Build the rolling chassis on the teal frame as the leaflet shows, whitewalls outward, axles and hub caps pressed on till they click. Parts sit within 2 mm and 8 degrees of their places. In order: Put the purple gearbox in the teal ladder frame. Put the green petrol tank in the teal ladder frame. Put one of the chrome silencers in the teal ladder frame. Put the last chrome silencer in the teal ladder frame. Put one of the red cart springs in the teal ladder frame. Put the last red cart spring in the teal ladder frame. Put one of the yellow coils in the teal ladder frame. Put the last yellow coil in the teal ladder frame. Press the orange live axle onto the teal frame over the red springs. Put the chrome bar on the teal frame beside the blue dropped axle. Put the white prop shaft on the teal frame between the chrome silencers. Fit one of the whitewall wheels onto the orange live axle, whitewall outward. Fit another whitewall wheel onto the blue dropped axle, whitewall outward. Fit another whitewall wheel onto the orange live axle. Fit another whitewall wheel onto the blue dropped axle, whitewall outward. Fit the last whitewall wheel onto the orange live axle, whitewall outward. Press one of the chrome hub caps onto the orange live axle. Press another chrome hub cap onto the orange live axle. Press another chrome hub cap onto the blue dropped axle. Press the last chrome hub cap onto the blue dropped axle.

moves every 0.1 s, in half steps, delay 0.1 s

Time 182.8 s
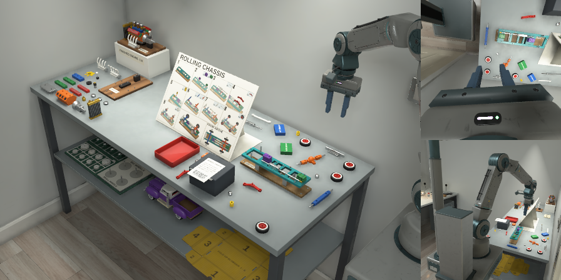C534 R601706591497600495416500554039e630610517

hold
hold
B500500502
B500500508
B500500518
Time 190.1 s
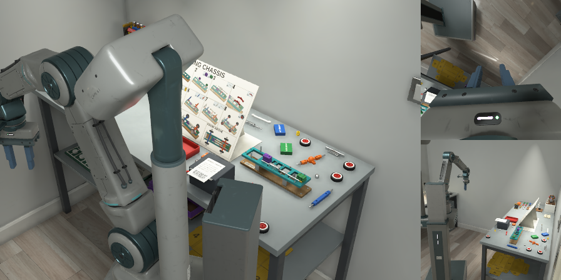C534 R374706528500600495401500513039e432610475

R500500502 B566495421
B568495420
B569494419
B570494416
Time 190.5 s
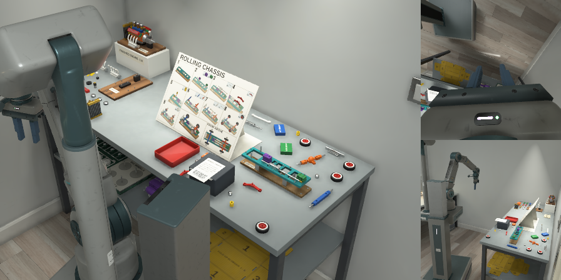C534 R371706562498600495407500536039e414610496

B571494415
B573494415
R502500500 B574493413
B574493411
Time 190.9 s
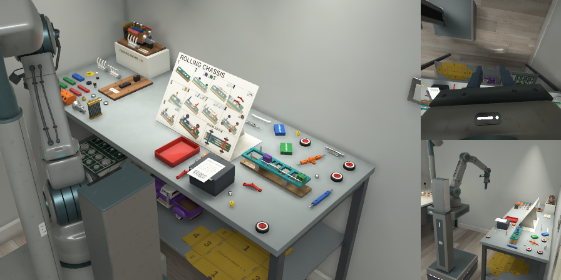C534 R377706598497600496419500558039e402610523

B574493412
B575493413
B575493412
B575493412
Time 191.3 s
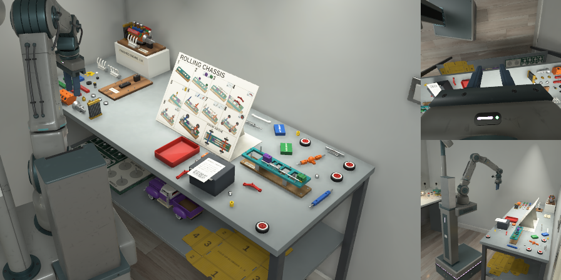C534 R392706633496600496437500578039e396610554

B574493413
B574493414
B573493415
B572493416
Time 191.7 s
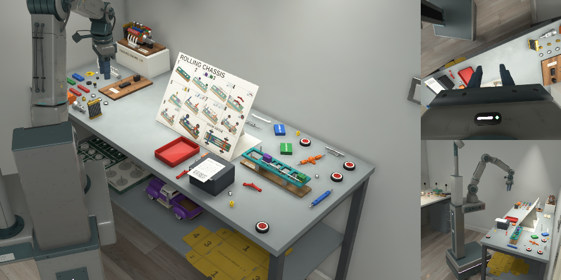C534 R416706662495600498460500592039e399610585

B570494418
B569494421
B568494424
B566494425
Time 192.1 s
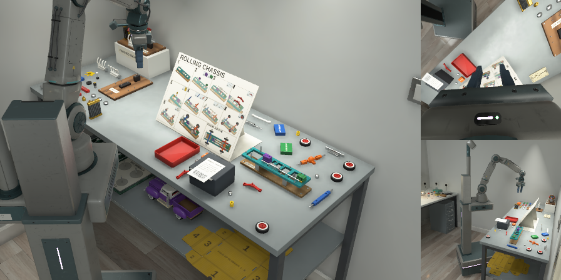C534 R445706682495600499484500599039e409610612

B564495428
B562495431
R500500500 B560496434
B557496437
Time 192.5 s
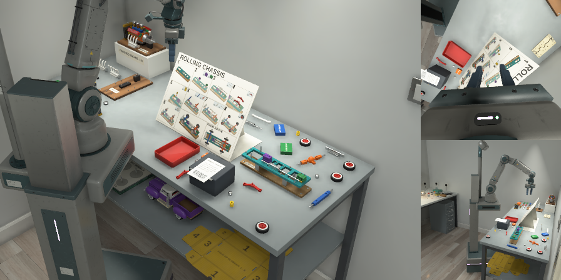C534 R474706695495600500506500600039e424610634

B555497441
B552497443
B549497446
B546498448
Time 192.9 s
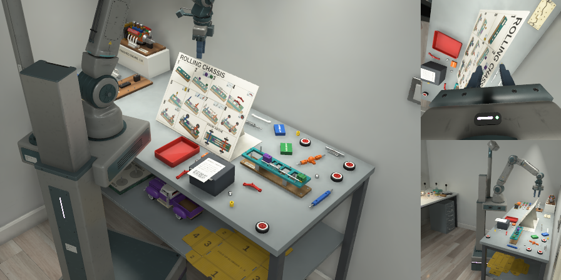C534 R501706700495600501525500597039e440610649

B543498454
B540499457
R498498500 B537499460
B534499464
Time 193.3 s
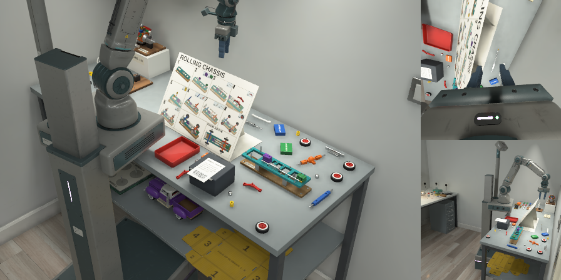C534 R521706700495600502539500592039e454610659

B530499467
R500500500 B527500472
B523500476
B519500480
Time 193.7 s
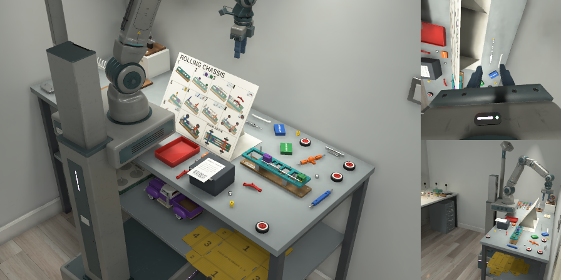C534 R535706700495600502547500588039e464610665

R498500500 B516500482
R498500500 B512500486
B508500489
B504500493
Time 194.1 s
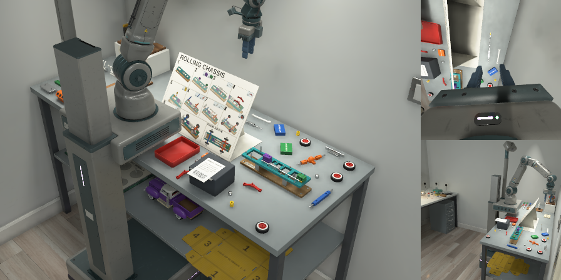C534 R541706699495600502550500586039e468610667

hold
hold
hold
R500518498 B500500500
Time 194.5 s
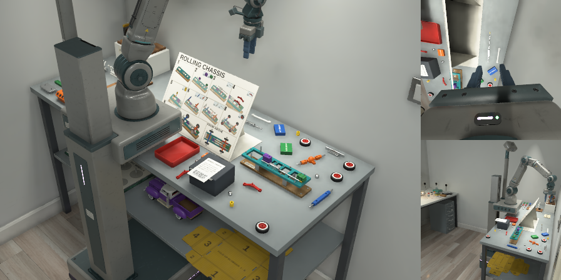C534 R541706699495600503551500586039e469610667

R502542494500502500500
R505568490498504498500
R507584488498506498500
R507602486498508498500
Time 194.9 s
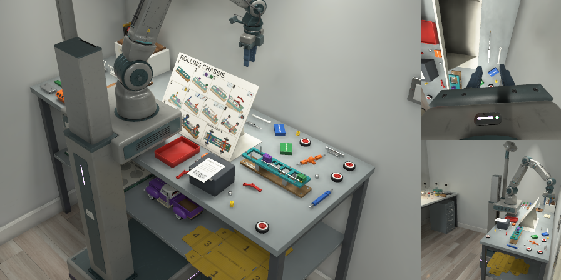C534 R542719697496600502553501585039e474612670

R507616484498508496500
R507622482498508496500
R507622482498508496500
R509620482498506498500
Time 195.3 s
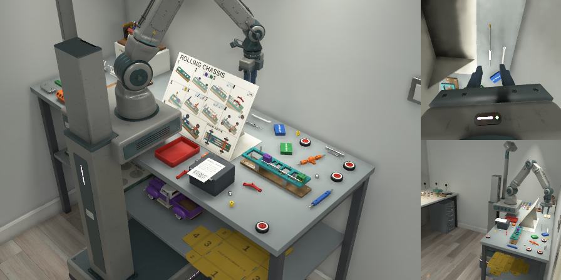C534 R543744694498600500558501582039e486620675

R509616482498506498500
R507600484498506496500
R503580488498506496500
R502556492
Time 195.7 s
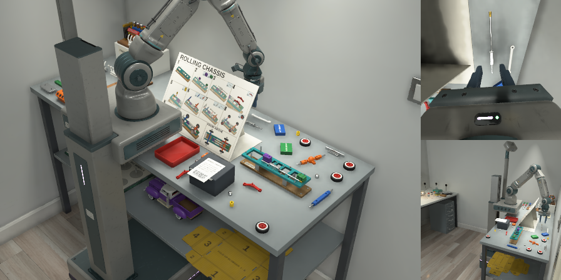C534 R544765690500600499561501579039e498631679

R502538494500502498500
R502518498
R500506500
hold
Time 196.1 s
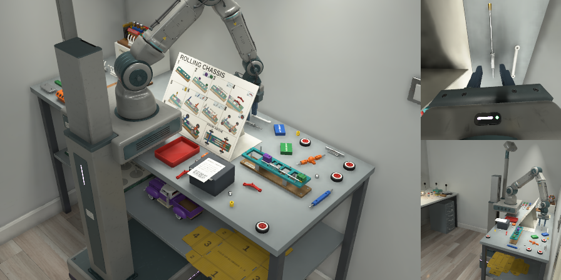C534 R545771690501600499562500578039e501634680

hold
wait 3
R500516502500502500500
R502532504500504502500
R502542506
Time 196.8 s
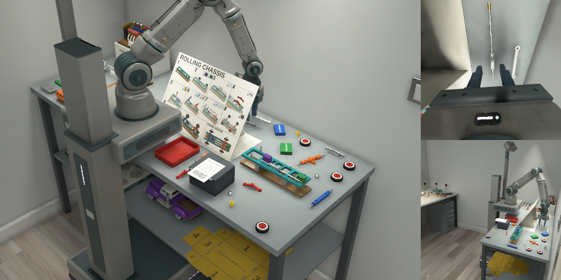C534 R545774690501600499563501578039e503637681

R504542504500502500500
R502536502
R500526502
R500514500
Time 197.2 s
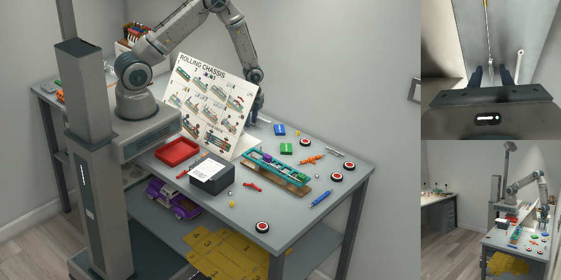C534 R545781691500600499564501577039e507642682

hold
R500504500500502500468
hold
hold
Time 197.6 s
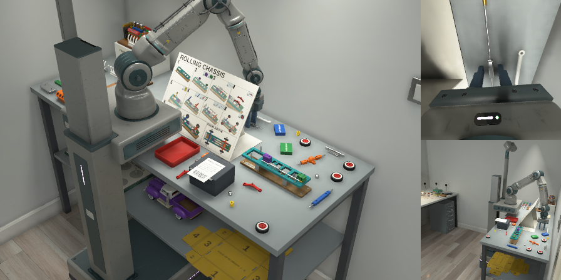C534 R545781691500600499564501577010e507642683

hold
hold
R502504500500500500497
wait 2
R502484500
R502462500502502498500
R506440498506508494500
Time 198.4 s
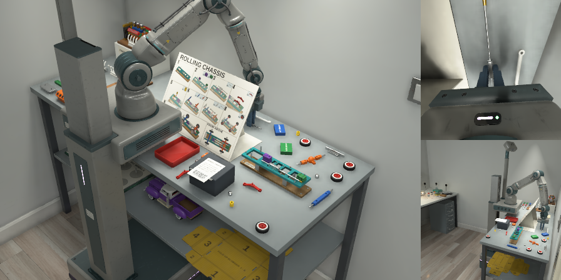C534 R546779691500600499564500576010e505640682

R512432495510516493500
R518428493514520493500
R519428491516520495500
R517426491514506497500e473456440
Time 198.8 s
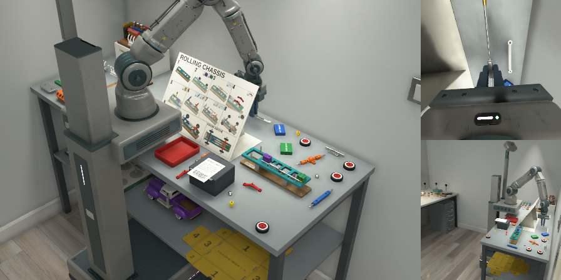C534 R548765690506600507573491568010e499629673

R515424491510488501500
R509422490504466504500
R502422492500450508500
R498420492497442510500
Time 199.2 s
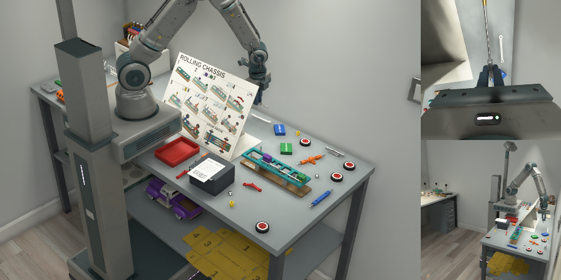C534 R551749688503599513563488577010e493622663

R499420490497440510500
R499420490499438510500
R499418490503438512500
R501418490505438512500
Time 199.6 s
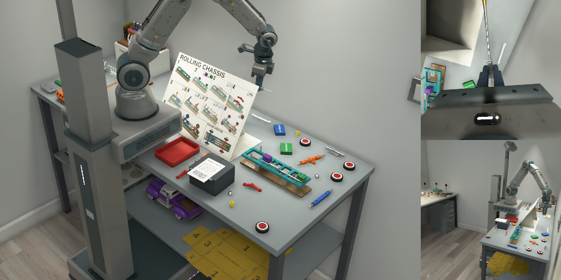C534 R551732686490599511524491597010e489618659

R501418490505438512500
R499420488507436510500
R499424480511434511500
R504440460514432505500
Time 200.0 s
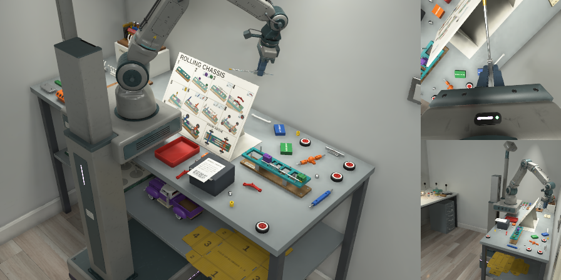C534 R551715684477597509480486597010e487617655

R512460437514430499500
R515480419513428491500
R517494407513428487500
R518502401511428485500
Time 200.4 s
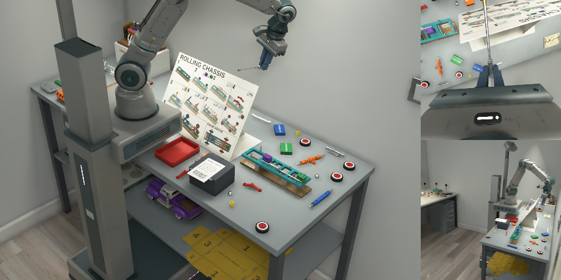C534 R553707670476597506435479573010e486616647

R518510399511428485500e491500451
R518524401509426484500e495504450
R518540401507428486500
R519562405507430486500
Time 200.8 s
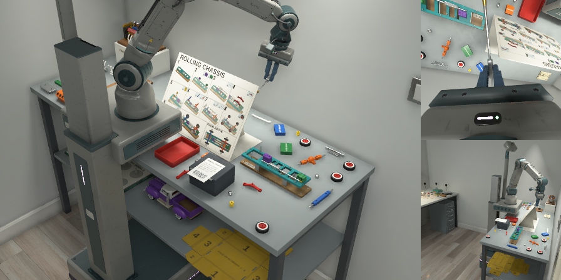C534 R557710649484599504405484528010e485617637

R519582409505434486500
R515596417505438488500
R512602425503444490500
R514604427501446490500
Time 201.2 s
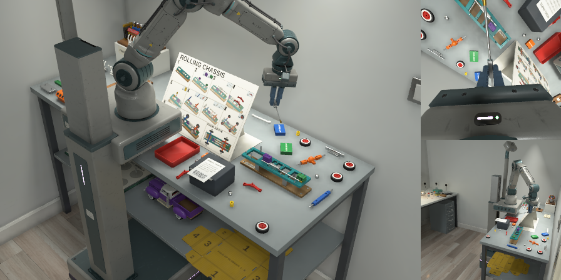C534 R561728630491600502402491481010e491624626

R514604427501446490500
R514602427499446490500
R514598431499450490500
R511586443498458492500
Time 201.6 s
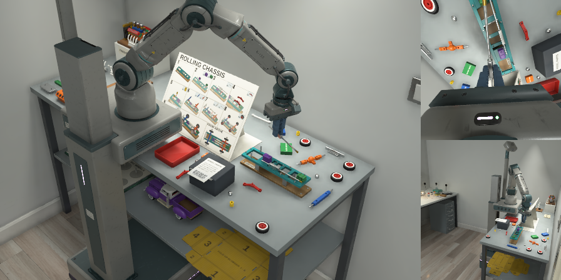C534 R564750615497600500416498445010e498635614

R509570454498466494500
R506552472498478496500
R503536488
R500518498
